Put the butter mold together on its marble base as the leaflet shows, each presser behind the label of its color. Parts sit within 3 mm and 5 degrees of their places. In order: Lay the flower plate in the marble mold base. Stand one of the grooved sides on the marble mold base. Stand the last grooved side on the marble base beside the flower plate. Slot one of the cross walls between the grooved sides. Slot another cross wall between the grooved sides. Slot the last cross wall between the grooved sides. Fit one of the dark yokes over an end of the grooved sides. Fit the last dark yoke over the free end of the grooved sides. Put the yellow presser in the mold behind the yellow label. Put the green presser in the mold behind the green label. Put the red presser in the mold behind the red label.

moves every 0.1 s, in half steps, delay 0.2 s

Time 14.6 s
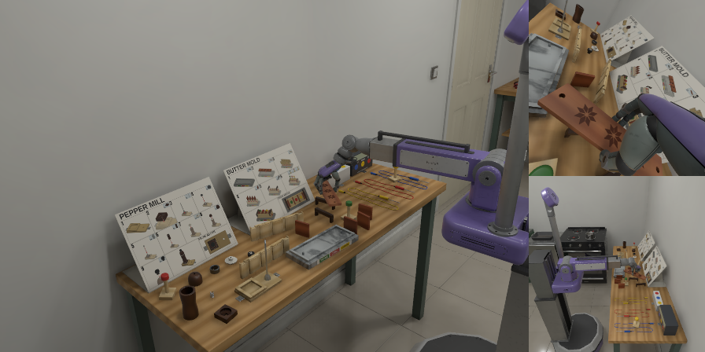C524 R558719697500600500400500492049t516514622i524578623m506578623r492529564l483531556e606668687

R479510392498548501500
R481510394498546501500t500513498
R479510392498546501500
R481508394500548503500
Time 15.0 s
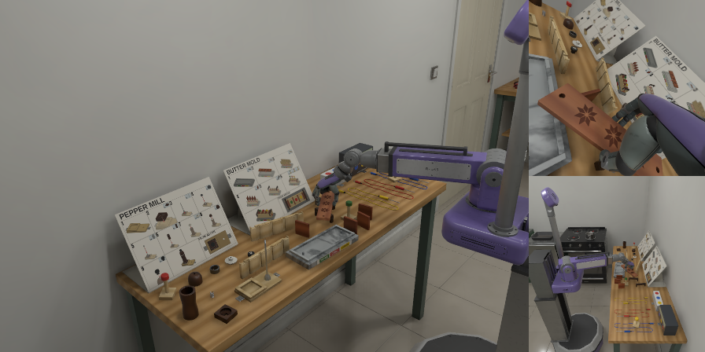C524 R554722673500600500404500527049t516514622i524578623m506578623r492529564l483531556e604670659

R480510396498546501500
R481514401498544501500
R482520410500540500500
R487528433500530500500
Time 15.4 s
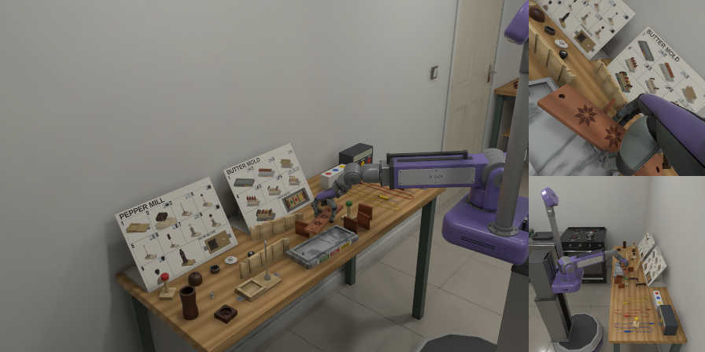C524 R549724650500600500419500558049t516513622i524578623m506578623r492529564l483531556e599672633

R491536457498520501500
R498536480497510500500
R501528494
R503516500
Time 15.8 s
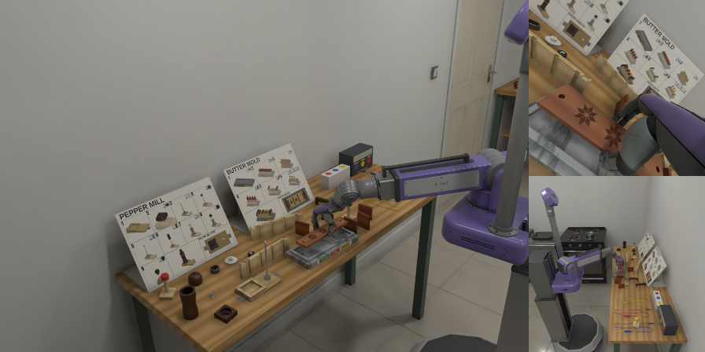C524 R545732634499600501435499576049t516513622i524577623m506578623r492529564l483531556e592679615

R503504500
hold
hold
hold
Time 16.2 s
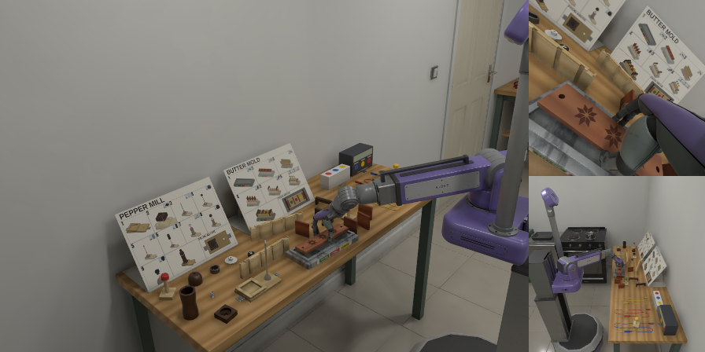C524 R545735633500600500436500577049t516513622i524577623m506578623r492529564l483531556e591681615

R501498502500502500500
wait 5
R501498502
hold
hold
hold
hold
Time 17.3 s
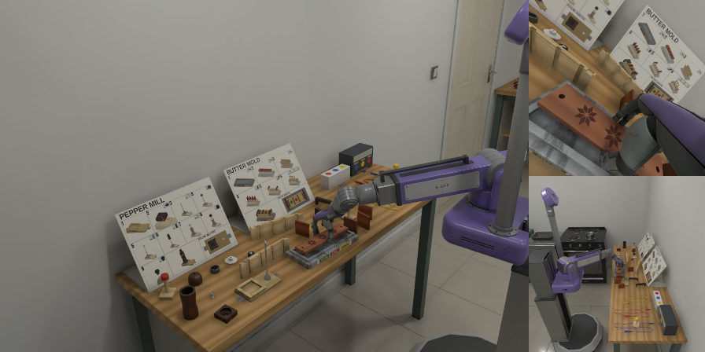C524 R545735633500600500436500577049t516513622i524578623m506578623r492529564l483531556e591681615

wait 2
R502498503
R502502503500498500500
R504506502499498498500
R504506502
R503506500
R503508500t499514497
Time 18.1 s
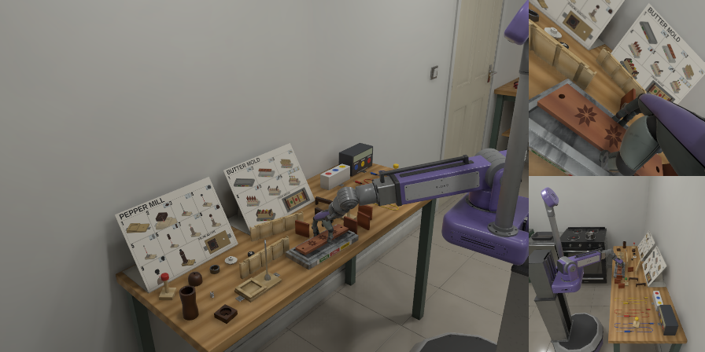C524 R546737634501600499436501577049t516513622i524578623m506578623r492529564l483531556e591682616

R501508502
R501506502
R501506502
R503506500
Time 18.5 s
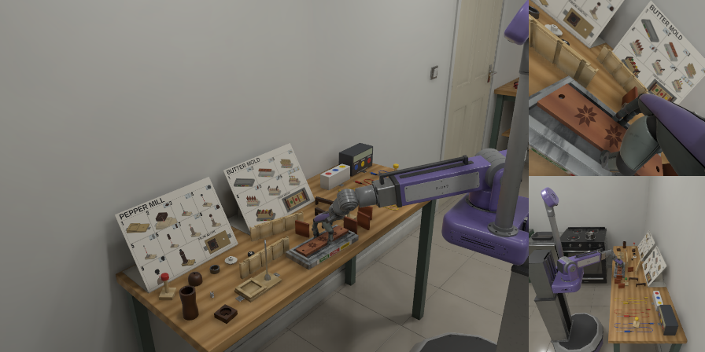C524 R546739634501600499436501577049t515514622i524578623m506578623r492529564l483531556e591684616

R503504500
hold
hold
hold
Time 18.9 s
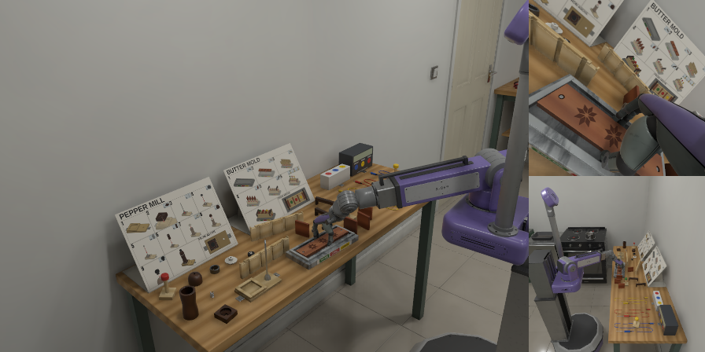C524 R546740634501600499436501577049t515514622i524578623m506578623r492529564l483531556e591685616

R501500502t500507499i500495500m500496499
Rt499500500i500499500m500499500r500500501
Rt500499500i500501500m500501500r500500501
Rm500501500r500500499
R503498500t500499500i500501500m500502500r500500499
R503496500t500498500i500502500
R501482502t500495500i500504500m500505500
R500464500t500494500i500504500m500505500
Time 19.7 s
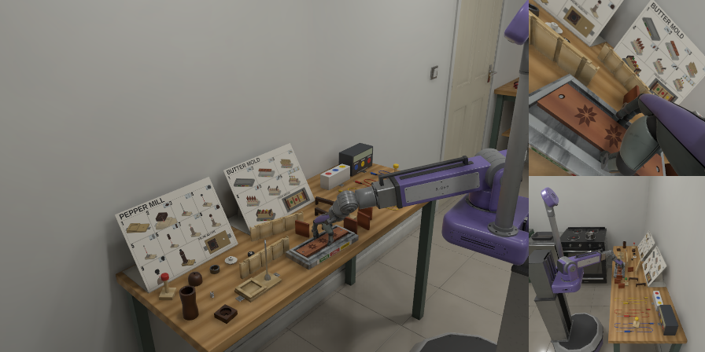C524 R546740634501600500436501577051t515513622i524579623m506579623r492529565l483531557e591685616

R493446497498498501500t500497500
R483436493t500501500i500502500r499501504l500499505
R461438486498498504500t500503500i500501500r499501506l500499507
R438448475496498505500l499500506
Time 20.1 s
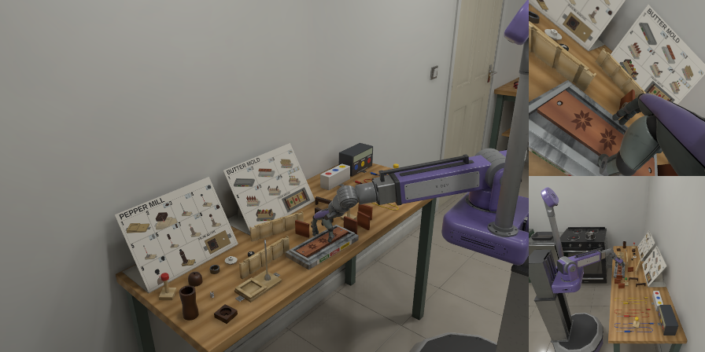C524 R545733633500600499435501576061t515508622i524583623m506584623r492529565l483531557e591680616

R419462469495498506500r500501503l500501504
R408478467495496506500r500501503
R403488464496496508500r500501503l500502507
R402496462494496509500r500501503
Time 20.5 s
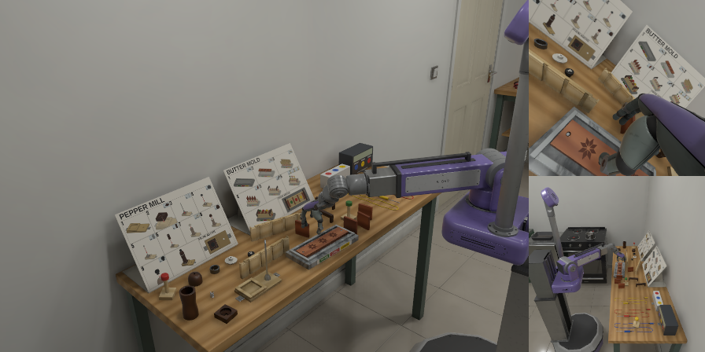C524 R532722628498600497434501575059t515510622i524584623m506584623r492530572l482531563e580671613

R402500462494496509500r500501503l500500504
R406500464493496507500r500500502l500500502
R411502465493496507500l500500502
R421506468496496508500
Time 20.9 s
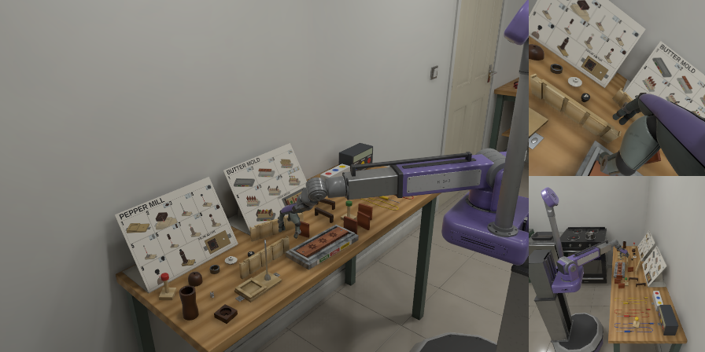C524 R510721620493599493432500573058t515511622i524584623m506584623r492531576l482532569e560670607

R442516477496498505500
R464522487
R481526494498500504500
R496526498
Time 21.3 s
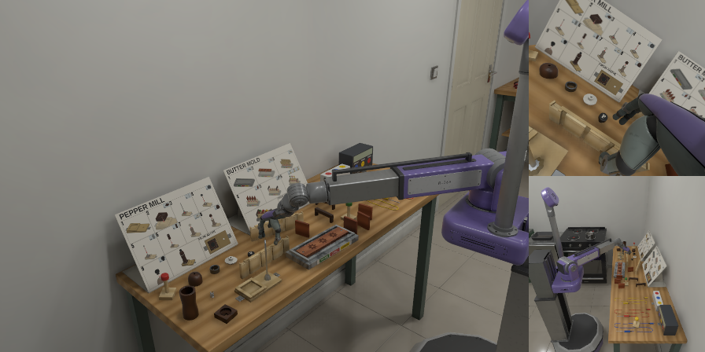C524 R492723613489599489430500572058t515511622i524584623m506584623r492531578l482532570e545673603

R503516500
hold
hold
hold
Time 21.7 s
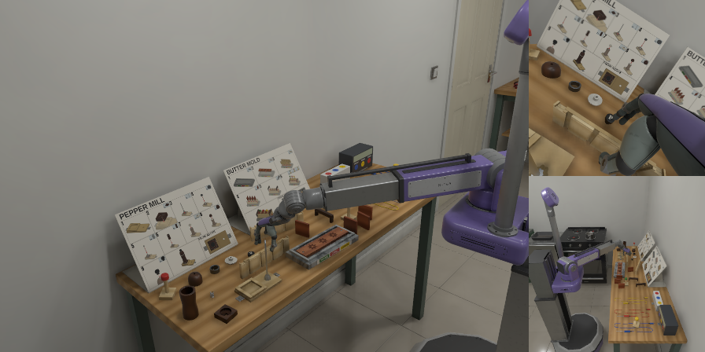C524 R489729612488599488430500572058t515511622i524584623m506584623r492531578l482532570e543678603

Rt500515500i497488500m498490501
Rt500517500i498490500m497491501
Ri498490500m498490500
Ri499492499m500491499
Ri500494500
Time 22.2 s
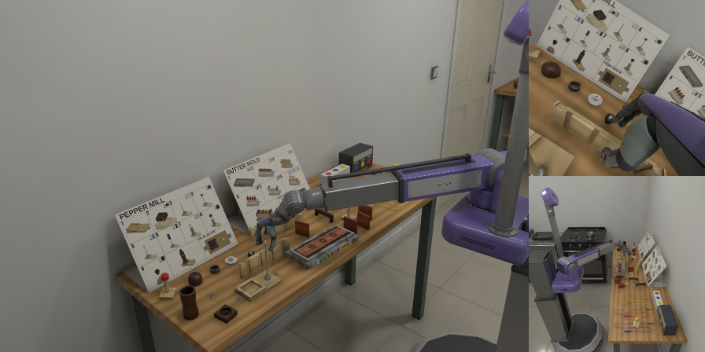C524 R489729612488599488430500572039t515522623i522575623m504577624r492531578l482532570e543678603

hold
Ri500499500
hold
hold
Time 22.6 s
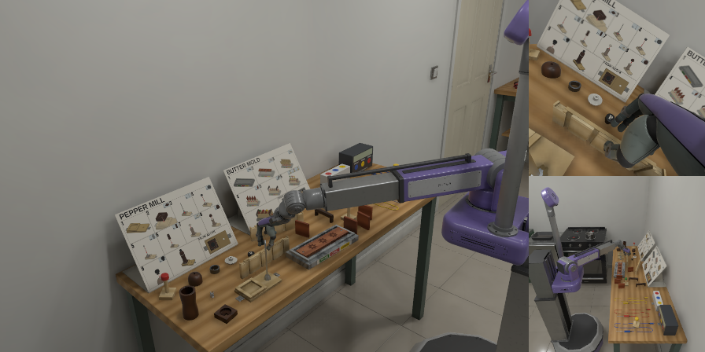C524 R489729612488599488430500572025t515528622i521568623m504568623r492531578l482532570e543678603

R501512502
R501526502
R501530502500502500500
R504524502
R503512500
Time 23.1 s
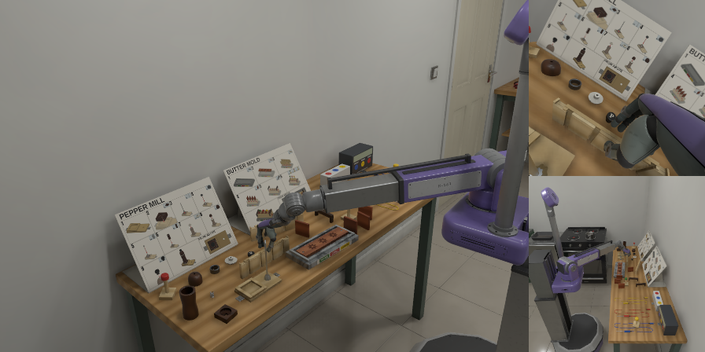C524 R489732612488599488430500572025t515528622i521567623m504568623r492531578l482532570e543682603

hold
hold
hold
Rt500511500i500494500m500493501
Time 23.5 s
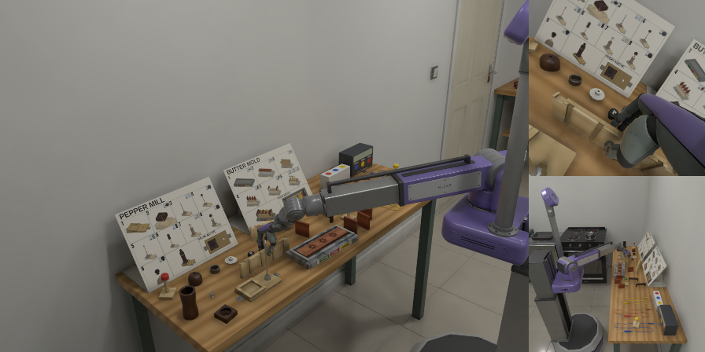C524 R489735612488599488431500572025t515528622i521567623m504568623r492531578l482532570e543683603

hold
Ri500494499m500492500
Ri500495499
Rt499503499i500494499m500496499
Rt499506498i500494499m499494498
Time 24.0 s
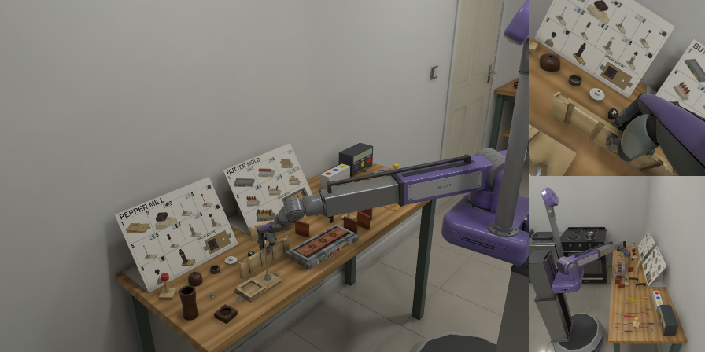C524 R489735612488599488431500572010t515537623i521561622m504561624r492531578l482532570e543683603

Rt499508496i500492498m499493497
Rt499510495i500490497m500493497
Rt500511495i499490497m501494497
Rt501515494
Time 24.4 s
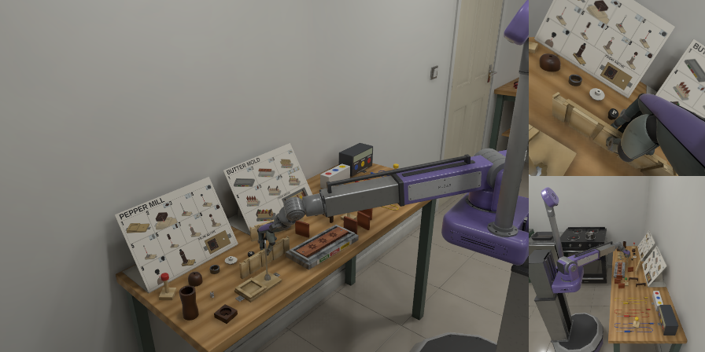C524 R489735612488599488431500572008t514536623i521559622m503559623r492531578l482532570e543683603

hold
hold
hold
hold
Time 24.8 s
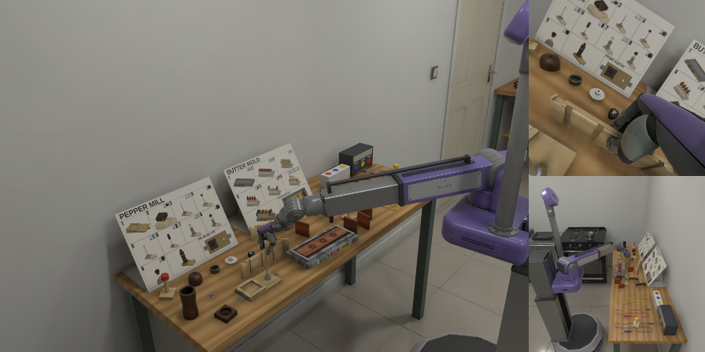C524 R489735612488599488431500572007t514535622i521557622m504558623r492531578l482532570e543683603

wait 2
R503480500
R504462502
R509444506
R519436509500502500500
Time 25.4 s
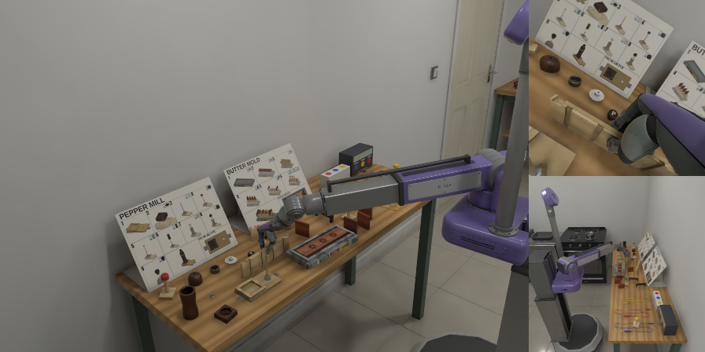C524 R489732612488599488431500572007t514535622i521557622m504558623r492531578l482532570e543680603

R537436518500504500500
R555446529500504500500
R575458543499504498500
R588472548499506498500
